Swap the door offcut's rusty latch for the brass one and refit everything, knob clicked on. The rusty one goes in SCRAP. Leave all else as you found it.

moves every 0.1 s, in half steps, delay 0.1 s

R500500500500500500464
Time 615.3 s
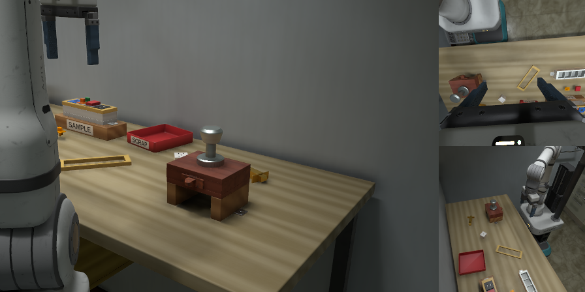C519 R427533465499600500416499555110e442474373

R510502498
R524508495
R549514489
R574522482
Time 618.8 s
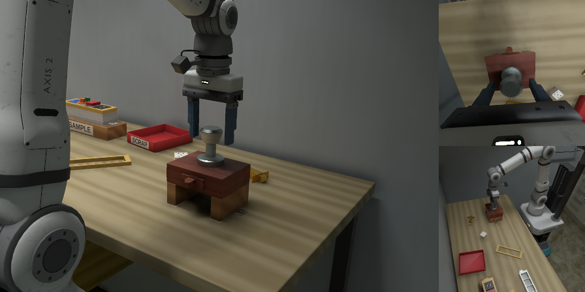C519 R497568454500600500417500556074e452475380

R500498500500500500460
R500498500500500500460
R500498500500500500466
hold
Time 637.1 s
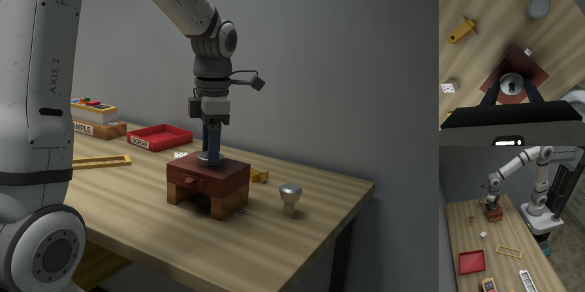C519 R497577454499600500530500405054e454476383

R500492500500430500500
R500492500500464500500
hold
hold
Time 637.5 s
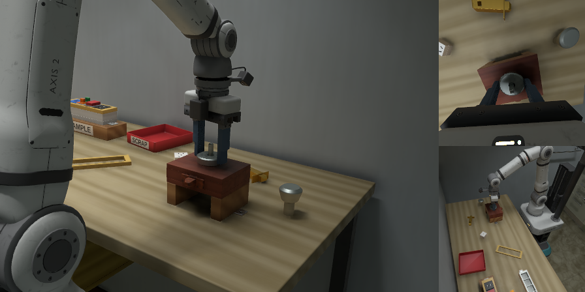C519 R497577453500600500573500431054e453476383

R500500500
hold
hold
hold
R500500500500500500510
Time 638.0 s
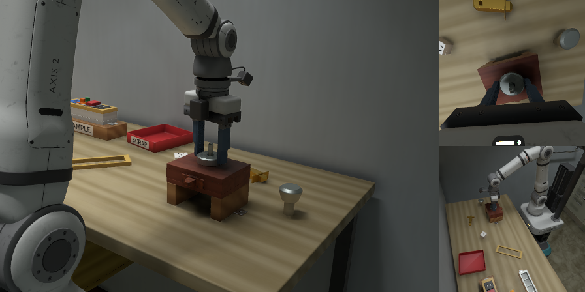C519 R497577453500600500573500432054e454476383

R500500500500500500509
hold
hold
R498498499500502500500
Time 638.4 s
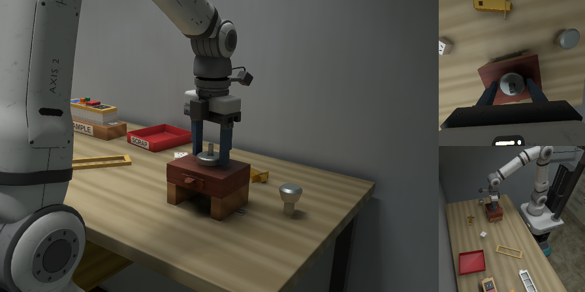C519 R497577454500600500573500432063e454476383

R498496499500526500500
R500494500500556500500
R500496500500586500500
R500498500500606500500
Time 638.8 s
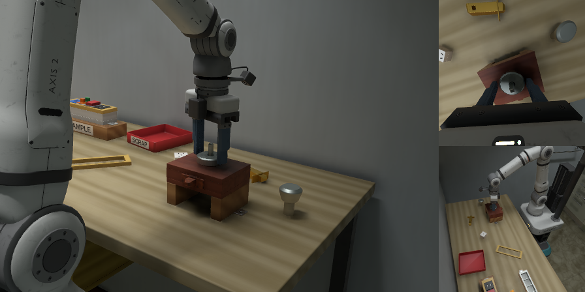C519 R497577453500600500560500420063e453476383

R500500500501616498500
R500500500501618498500
R500502500500616500500
R500502500502616501500
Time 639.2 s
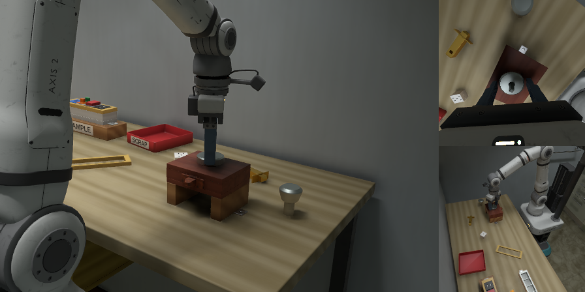C519 R497577454500600500488500401063e453476383

R500500500500618500500
R500500500500618500500
R500500500500618500500
R500502500500616500500
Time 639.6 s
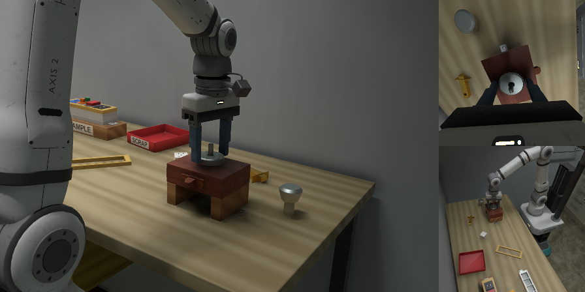C519 R497577454500600500420500440063e453476383

R501500498500616500500
R500500500500618500500
R500500500501618498500
R500500500501616498500
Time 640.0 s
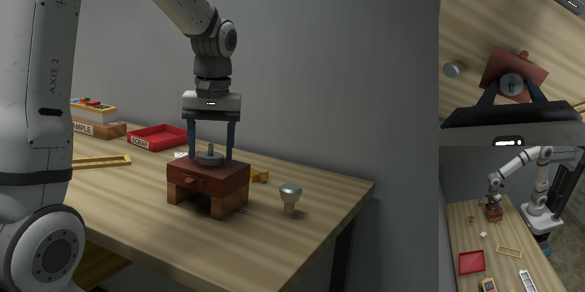C519 R497577454500600500404500526063e453476383

R500502500502606501500
R500502500502592501500
R500500500500560500500
R498498499500526500500
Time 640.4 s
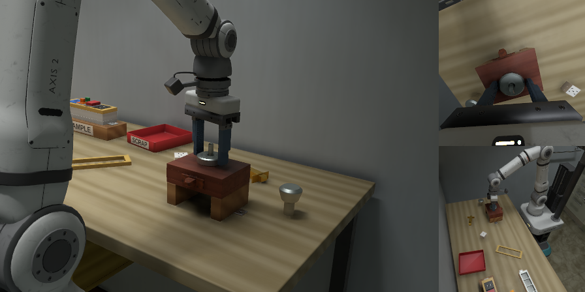C519 R497577454500600500443500582063e453476383

R500500500
R500500500500500500477
R500500500
hold
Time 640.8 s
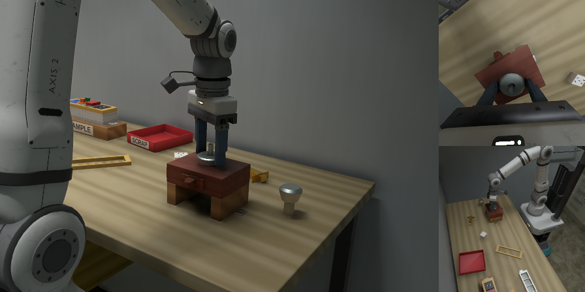C519 R497577454500600500447500585061e453476383

hold
R500500500500498500500
R500500500500474500500
R500500500500442500500
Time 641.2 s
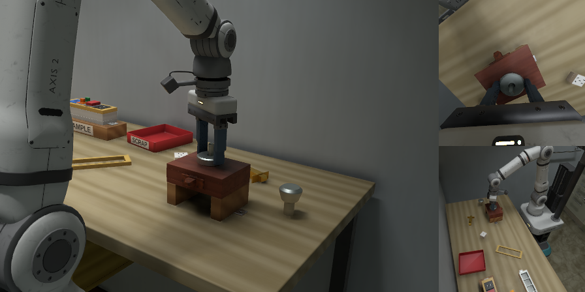C519 R497577453500600500446500584054e453476383

R500500500500412500500
R500498500500396500500
R500498500500386500500
R500498500500382500500
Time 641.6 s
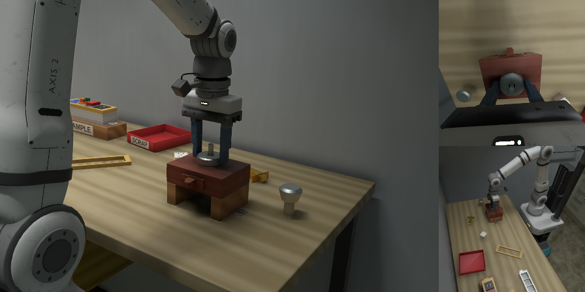C519 R497577453500600501411500547054e453476383

R500498500498382499500
R498498499498384499500
R498498499498382499500
R498498499498382499500
